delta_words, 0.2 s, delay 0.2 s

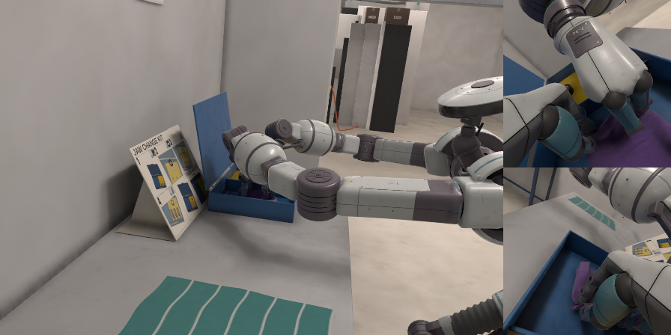R 116 559 1619, 0 100 -2, -31 -2 -95, 0, tips 19 43 153, 34 61 154, 9 63 155. L 21 559 1641, 0 100 1, -19 1 -98, 0, tips 22 -41 154, 34 -61 154, 10 -62 155. Base. Camera 598, 2 27 96, 100 -8 0

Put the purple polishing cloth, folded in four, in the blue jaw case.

R down 1 open 39t502479500i500530502m501529501 L down 2 open 40t500520500i502470502m500469501 B500500500
